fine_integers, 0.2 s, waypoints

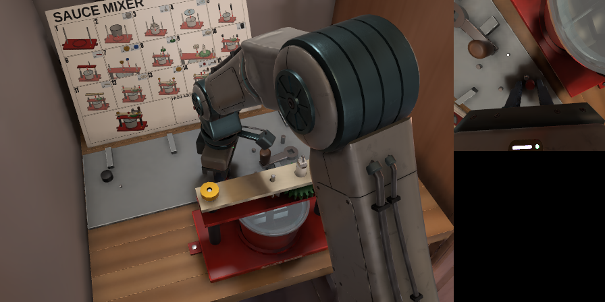R 532 13 905, 0 0 -100, -78 63 0, 29. Camera 60 196 1599, 59 -24 -77, -42 -91 -4
53247,1302,90526,-13467,28326,14,2902

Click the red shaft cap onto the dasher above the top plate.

53174,1341,90298,-13466,28318,5,2902
